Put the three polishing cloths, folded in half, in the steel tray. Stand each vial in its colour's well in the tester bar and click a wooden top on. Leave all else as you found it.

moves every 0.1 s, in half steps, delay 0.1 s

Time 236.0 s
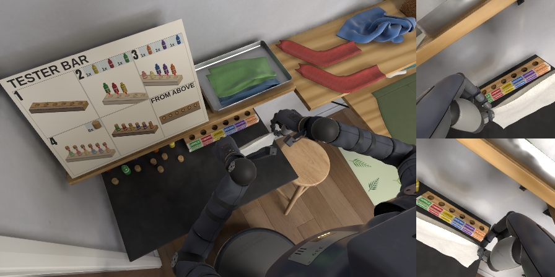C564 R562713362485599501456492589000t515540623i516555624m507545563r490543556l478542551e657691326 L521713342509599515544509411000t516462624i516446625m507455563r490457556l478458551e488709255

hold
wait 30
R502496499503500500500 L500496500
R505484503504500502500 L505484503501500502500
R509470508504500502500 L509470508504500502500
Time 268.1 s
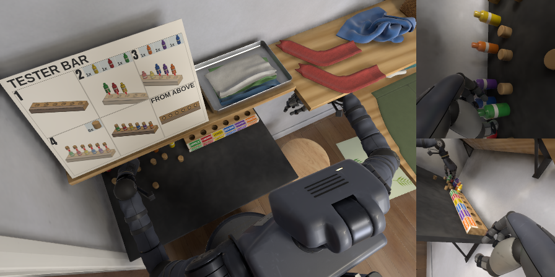C564 R593754408449585491414450513010t515529624i515565625m506543574r490540566l479539560e659724337 L418760344446582519468500405023t515480625i515427625m507457574r490460566l479461559e465747247

hold
hold
Lt500495500i500504500
Lt500494500
Lt500494500i500505500
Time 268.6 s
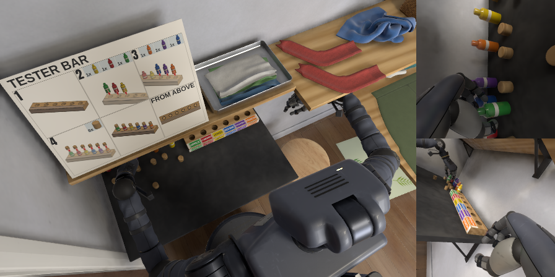C564 R593754408449585491414450513010t515529624i515565625m506543574r490540566l479539560e659724337 L417760344445582519468500405019t515477625i515429625m507457574r490460566l479461559e465747247

Lt500495500i500505500
Lt500495500
Lt500495500i500505500
Lt500499500i500501500
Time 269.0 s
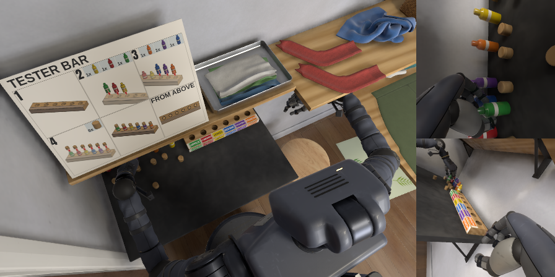C564 R593754408449585491414450513010t515529624i515565625m506543574r490540566l479539560e659724337 L418760344445582519468500405012t515472625i515433626m507457574r490460566l479461559e465747247

Lt501495498i501506498m499500499r500500499l500500499
Lt501490497i501510497m500500497r500500497l500500497
Lt501488497i501511497
Lt501489497m500500497r500500497l501499497
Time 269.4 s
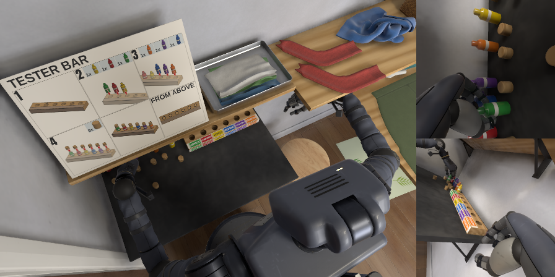C564 R593754408449585491414450513010t515529624i515565625m506543574r490540566l479539560e659724337 L418760344445582519468500405010t515471624i515435625m506457572r490460564l479461558e465747247

Lt501488497m500500497r500500497
Lm500500497l501499498
Lt501489497i502511497m500500497r500500497l500500498
hold
Lm500500497r500499497l500500498
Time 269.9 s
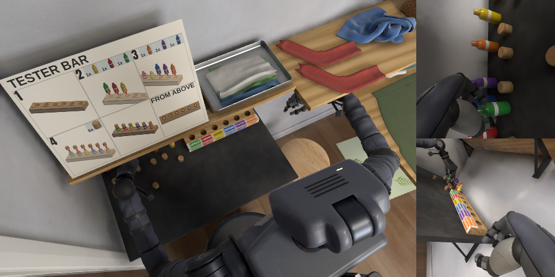C564 R593754408449585491414450513010t515529624i515565625m506543574r490540566l479539560e659724337 L418760344445582519468500405010t515470624i515435625m507456568r490460560l479460554e465747247

hold
Lm500500497r500499498l500499498
hold
L500496500
L502482499m500499499r499499499l500499499
L509468498
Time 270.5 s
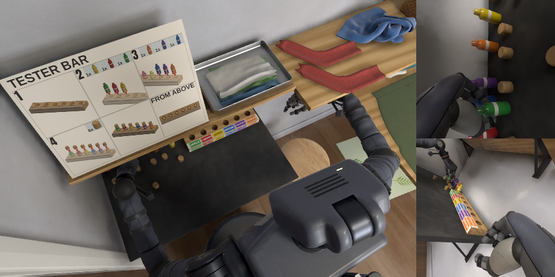C564 R593754408449585491414450513010t515529624i515565625m506543574r490540566l479539560e659724337 L418760344445582519468500405010t515470624i515435625m507456564r490459557l478459551e465747247

L526460499
L542458504
L554470512500502500500
L564486520
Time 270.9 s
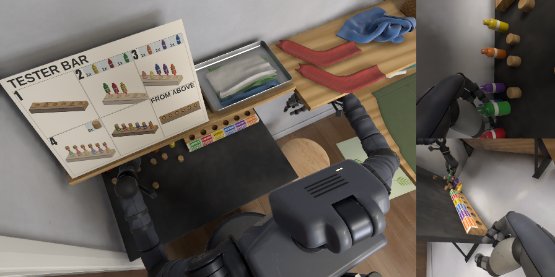C564 R593754408449585491414450513010t515529624i515565625m506543574r490540566l479539560e659724337 L423752344445582519468500405010t515470624i515435625m507455563r490458556l478458551e464746248

L567494524499504498500e526514525
L567496527
L567496527500504500500
L567496527
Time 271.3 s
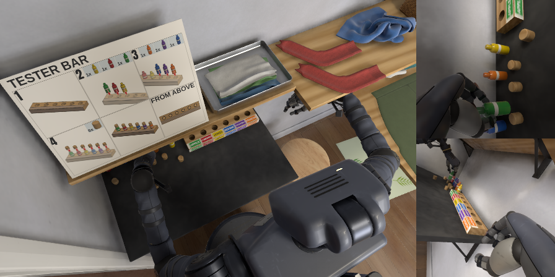C564 R593754408449585491414450513010t515529624i515565625m506543574r490540566l479539560e659724337 L439749350446582520465500406010t515470624i515435625m507455563r490458556l478458551e471749254

L567498527500504500500
L567498530500504500500
L564500533500504500500e533508533
L562498537502504499500e517502530
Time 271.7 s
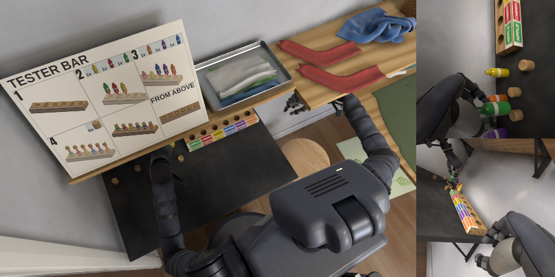C564 R593754408449585491414450513010t515529624i515565625m506543574r490540566l479539560e659724337 L454749357446582521463500407010t515470624i515435625m507455563r490458556l478458551e477751261

L562498540502504499500e499494527
L559500539502506499500e492490528
L560500541502506499500e492490530
L560500541502504499500e491488533
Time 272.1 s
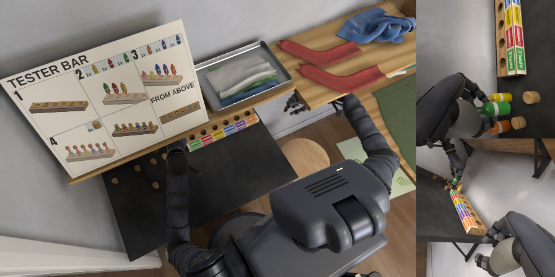C564 R593754408449585491414450513010t515529624i515565625m506543574r490540566l479539560e659724337 L468749366448582524459501409010t515470624i515435625m507455563r490458556l478458551e476749267

L559500542502504499500e484484534
L554502543502504499500e477478538
L543504542e480478538
L532508541e487480537
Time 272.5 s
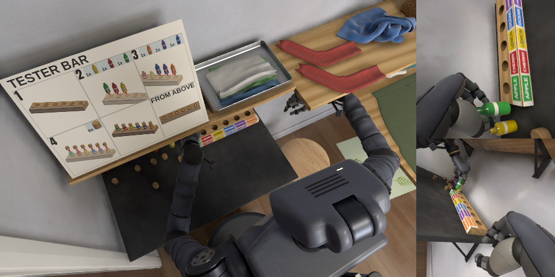C564 R593754408449585491414450513010t515529624i515565625m506543574r490540566l479539560e659724337 L480749374449582526457502410010t515470624i515435625m507455563r490458556l478458551e474746274

L521510532e491484526
L512508521e493490514
L505504509e495496507
hold
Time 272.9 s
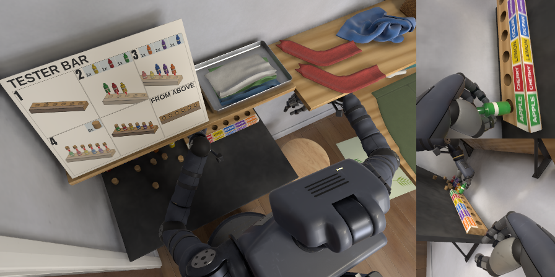C564 R593754408449585491414450514010t515529624i515565625m506543574r490540566l479539560e659724337 L485751382449582526457502410010t515470624i515435625m507455563r490458556l478458551e471742281

L500500500500502500500
L500500500
hold
L499502498
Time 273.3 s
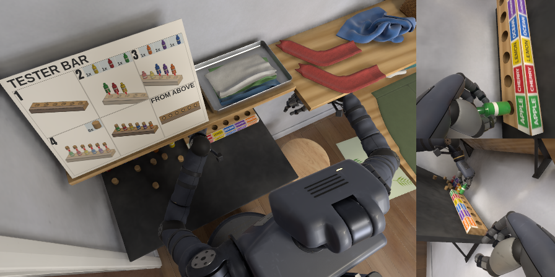C564 R593754408449585491414450513010t515529624i515565625m506543574r490540566l479539560e659724337 L485751382449582527456502410010t515470624i515435625m507455563r490458556l478458551e471742280

L500504500
L500506500
L500508500
L500508500
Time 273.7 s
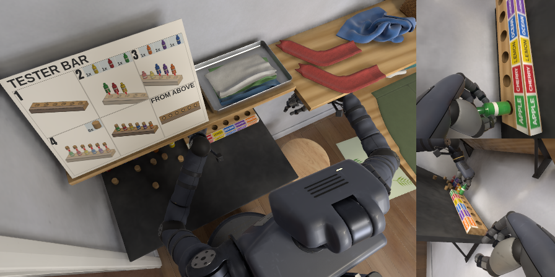C564 R593754408449585491414450513010t515529624i515565625m506543574r490540566l479539560e659724337 L485752382449582526456502410010t515470624i515435625m507455563r490458556l478458551e471743280

L500506500
L500506500
hold
hold
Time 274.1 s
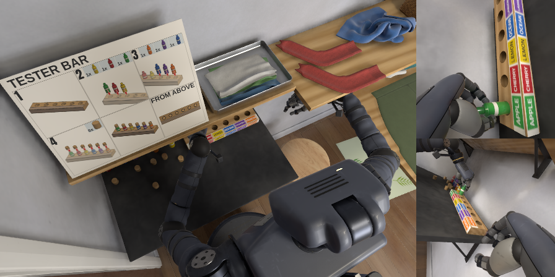C564 R593754408449585491414450513010t515529624i515565625m506543574r490540566l479539560e659724337 L485754382449582527456502410010t515470624i515435625m507455563r490458556l478458551e471743279

hold
L499504498
L499508498
L500510500
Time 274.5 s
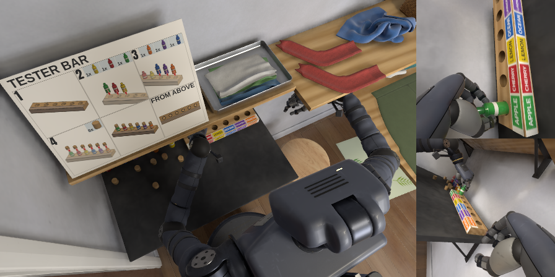C564 R593754408449585491414450513010t515529624i515565625m506543574r490540566l479539560e659724337 L485755382449582527456502410010t515470624i515435625m507455563r490458556l478458551e471743279

L500512500
L500510500
L500506500
hold
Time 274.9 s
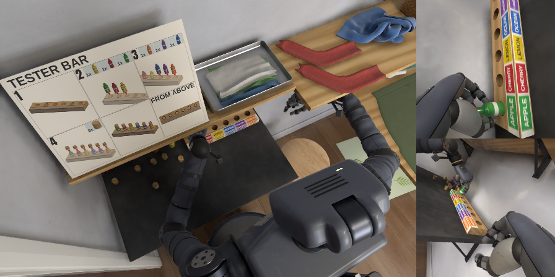C564 R593754408449585491414450513010t515529624i515565625m506543574r490540566l479539560e659724337 L485757382449582526456502410010t515470624i515435625m507455563r490458556l478458551e472744278

hold
hold
L500500500
L500502500
L500506500
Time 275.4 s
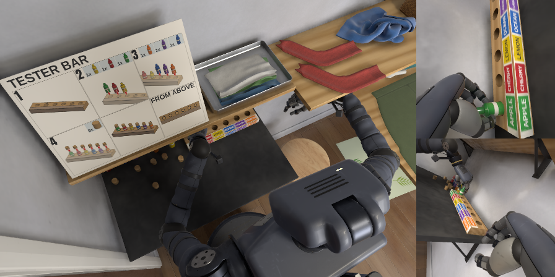C564 R593754408449585491414450513010t515529624i515565625m506543574r490540566l479539560e659724337 L485757382449582527456502410010t515470624i515435625m507455563r490458556l478458551e472744278

L500506500
L500504500
L499504498
L499504498
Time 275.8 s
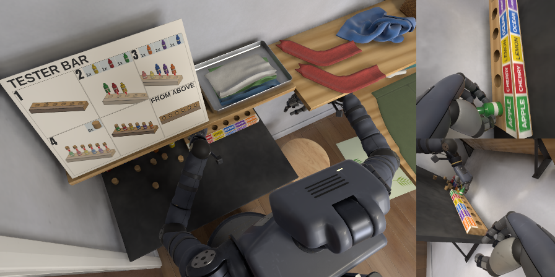C564 R593754408449585491414450513010t515529624i515565625m506543574r490540566l479539560e659724337 L485758382449582527456502410010t515470624i515435625m507455563r490458556l478458551e472744278

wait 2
Lt501495499i501506499
Lt501500500i500501500
Lt500501500i500498500
Lt500503500i500497500
Lt500504500i500496500
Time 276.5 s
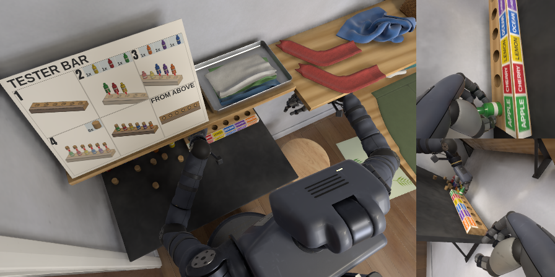C564 R593754408449585491414450513010t515529624i515565625m506543574r490540566l479539560e659724337 L485758382449582527456502410013t515472624i515433625m507455563r490458556l478458551e472744278

Lt500506500i500495500m500501503r500501502l500501501
L500498500t500505500i500497500m500500506r501503503l501503503
Lm500501507r500501506l500501504
Lm500500506r500500504l500501503
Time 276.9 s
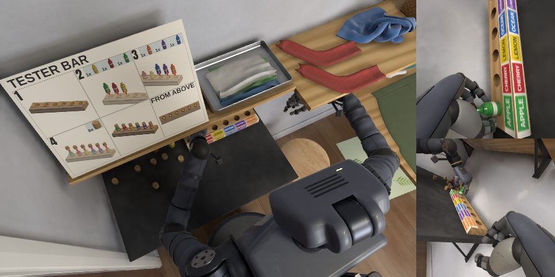C564 R593754408449585491414450513010t515529624i515565625m506543574r490540566l479539560e659724337 L485759382449582526456502410020t515477624i515428625m507456566r490459558l478460552e472744278

Li500499500m499500505r500501503l500499504
Lr500500502l501501504
Lm500500502r500500502l501501504
L500498500r500500502
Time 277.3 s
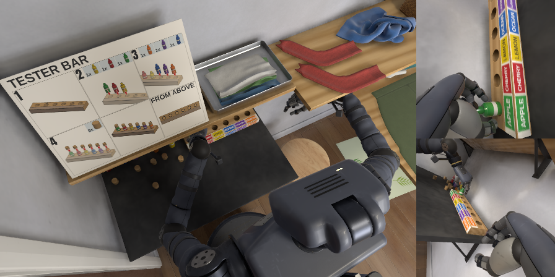C564 R593754408449585491414450513010t515529624i515565625m506543574r490540566l479539560e659724337 L485758382449582527456502410022t515479624i515427625m506456574r490460563l479461559e472744278

Lr500500502
hold
Lr500499501
hold
L503496497
L512488493
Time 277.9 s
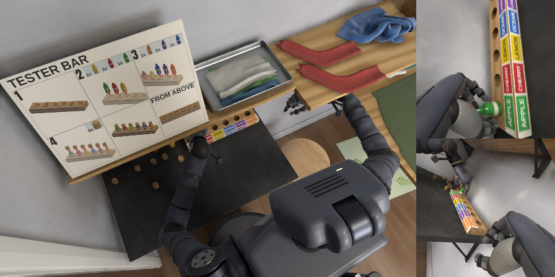C564 R593754408449585491414450513010t515529624i515565625m506543574r490540566l479539560e659724337 L485758382449582527456502410022t515479624i515427625m506456574r490460566l479461560e472744278

L522476489
L527466485e502496509
L527466480e495492507
L520472471e495498497
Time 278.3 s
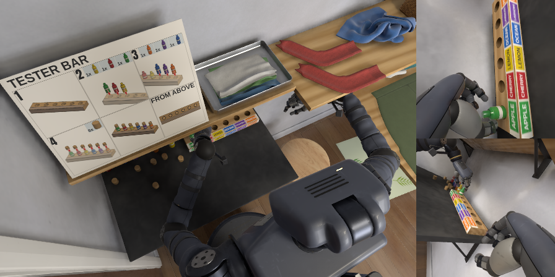C564 R593754408449585491414450514010t515529624i515565625m506543574r490540566l479539560e659724337 L491751378449582527456502410022t515479624i515427625m506456574r490460566l479461560e472743279

L512478461e497504487
L508484454e495508478
L505488456e494506477
L503492469e494504484
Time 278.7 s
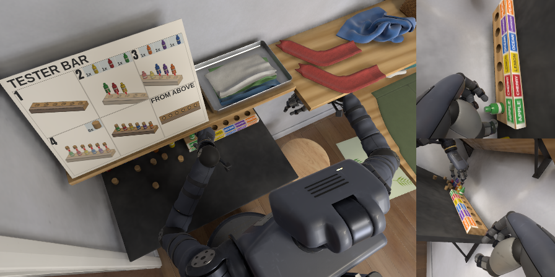C564 R593754408449585491414450513010t515529624i515565625m506543574r490540566l479539560e659724337 L493748370449582527456502410022t515479624i515427625m506456574r490460566l479461560e471744276

L501496483
L500498494
hold
hold
L497500500
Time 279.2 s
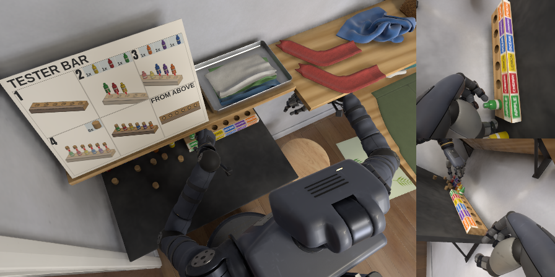C564 R593754408449585491414450513010t515529624i515565625m506543574r490540566l479539560e659724337 L493747367449582527456502410022t515479624i515427625m506456574r490460566l479461560e470745274

L490498501500498500500
L474496503e503502495
L456494503501496502500e507506489
L439492502501494502500e507508486
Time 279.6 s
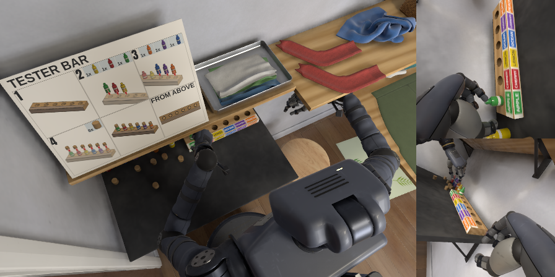C564 R593754408449585491414450513010t515529624i515565625m506543574r490540566l479539560e659724337 L487746367448582526458502409022t515479624i515427625m506456574r490460566l479461560e471745272

L419492500501492502500e506508485
L405492496501492502500e506508482
L392496486501490502500e508510478
L381498477501488502500e508510475
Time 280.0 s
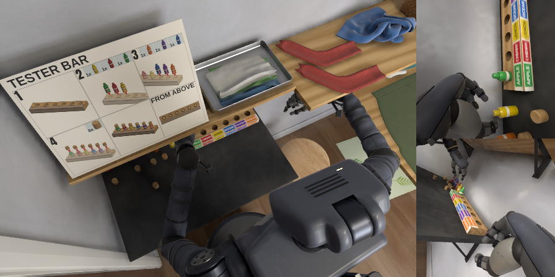C564 R593754408449585491414450514010t515529624i515565625m506543574r490540566l479539560e659724337 L467744366446581523464503407022t515479624i515427625m506456574r490460566l479461560e472747268

L377502465501488504500e509510474
L376506455500488506500e509510474
L380508447500486506500e509510474
L386510442500486506500e509508474
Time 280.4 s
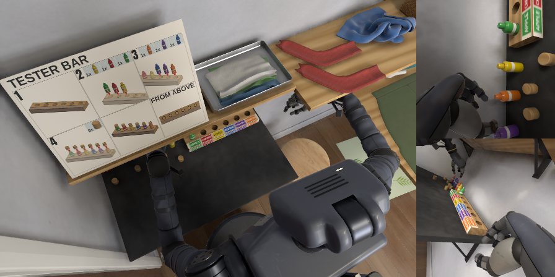C564 R593754408449585491414450513010t515529624i515565625m506543574r490540566l479539560e659724337 L442745358443580519471502404022t515479624i515427625m506456574r490460566l479461560e473749264

L398510437500488506500e509508477
L413510440500490506500e508506478
L431510446500490506500e507506481
L448506457498492504500e507504486
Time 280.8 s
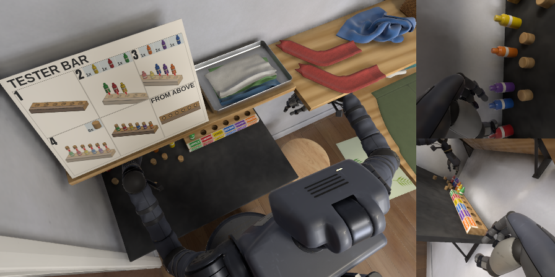C564 R593754408449585491414450513010t515529624i515565625m506543574r490540566l479539560e659724337 L420747345439578514480501402022t515479624i515427625m506456574r490460566l479461560e475751258

L467506470498494504500e505502493
L486502486
hold
hold
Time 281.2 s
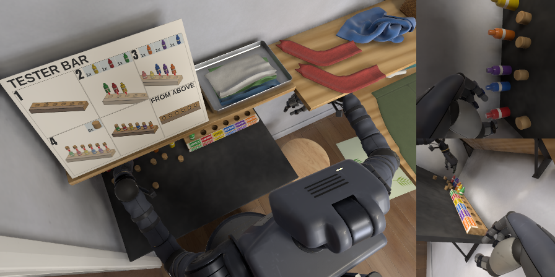C564 R593754408449585491414450513010t515529624i515565625m506543574r490540566l479539560e659724337 L414748339436576511483500401022t515479624i515427625m506456574r490460566l479461560e476751256

hold
L492502506
L483506511
L476508515
L470508517
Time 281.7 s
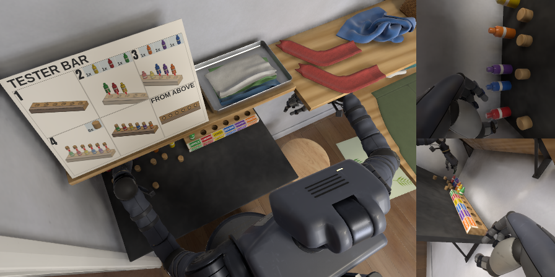C564 R593754408449585491414450513010t515529624i515565625m506543574r490540566l479539560e659724337 L413749340436576511483500401022t515479624i515427625m506456574r490460566l479461560e475751257

L469508519
L469508519
L470510517
L472512516
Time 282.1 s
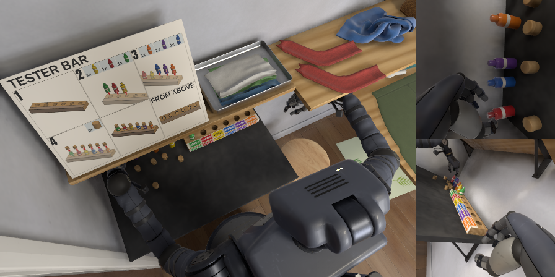C564 R593754408449585491414450513010t515529624i515565625m506543574r490540566l479539560e659724337 L406751345436576511483500401022t515479624i515427625m506456574r490460566l479461560e471749260

L475520511499500498500
L478526505
L481528503e501500502
L481524503e503500503
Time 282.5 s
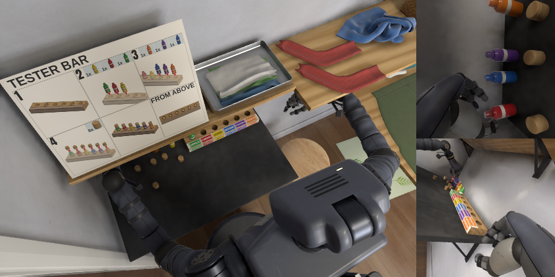C564 R593754408449585491414450513010t515529624i515565625m506543574r490540566l479539560e659724337 L400755347437577510483499401022t515479624i515427625m506456574r490460566l479461560e468747262

L486518502
L490512501
L496506501
hold
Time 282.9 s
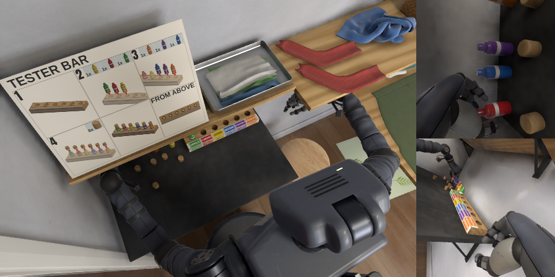C564 R593754408449585491414450513010t515529624i515565625m506543574r490540566l479539560e659724337 L397760348437577510483499401022t515479624i515427625m506456574r490460566l479461560e468747263

L500500500
hold
Lt501496500i500504500
Lt501495500i500505500
Lt500495500i500505500
Lt500496500i500505500
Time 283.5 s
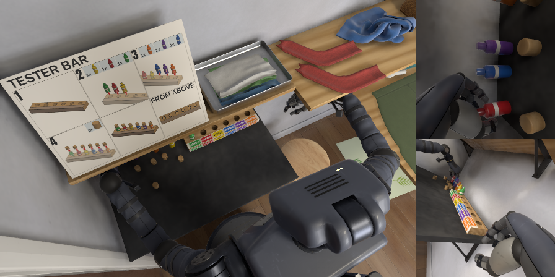C564 R593754408449585491414450513010t515529624i515565625m506543574r490540566l479539560e659724337 L397760348437577510483499401017t515476624i515430625m506456574r490460566l479461560e468747263

Lt500496500i500505500
Lt500496500i500505500
Lt500499499i500502499
Lt500494498i500506498m500500499r500500499l500500499
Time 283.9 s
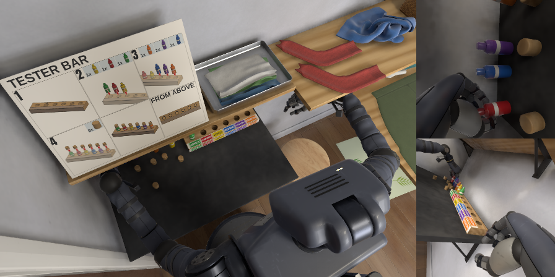C564 R593754408449585491414450513010t515529624i515565625m506543574r490540566l479539560e659724337 L397760348437577510483499401012t515472625i515434626m507456574r490460566l479461560e468747263

Lt500490497i501510497m500500497r500500497l501500497
Lt501488497i502510497
Li502510497m500500497r500500497l501499497
Lm500500497r500500497l501500497
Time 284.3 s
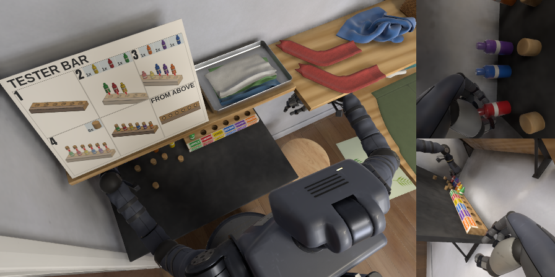C564 R593754408449585491414450513010t515529624i515565625m506543574r490540566l479539560e659724337 L397760348437577510483499401011t515472624i515436625m507456572r490460563l479461557e468747263

Lm500500497l500500498
Lm500500497r500500497l500500498
hold
Lm500500497r500499497l500499498
hold
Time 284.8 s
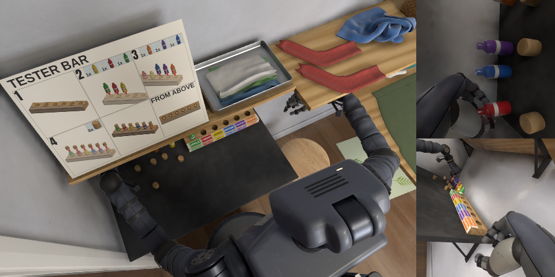C564 R593754408449585491414450513010t515529624i515565625m506543574r490540566l479539560e659724337 L397760348437577510483499401011t515472624i516436625m507456567r490460558l479460553e468747263

Lm500500497l500499498
Lr499499499
L502498499
L505484496m500499499r500499499l500499499
L512470493
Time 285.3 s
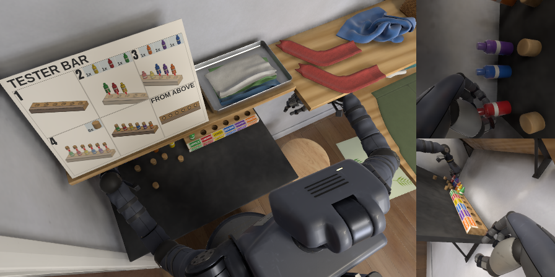C564 R593754408449585491414450513010t515529624i515565625m506543574r490540566l479539560e659724337 L397759347437577510483499401011t515472624i516436625m507456563r490458557l478459551e468747262

L526460484
L539460475
L552470475
L563482479
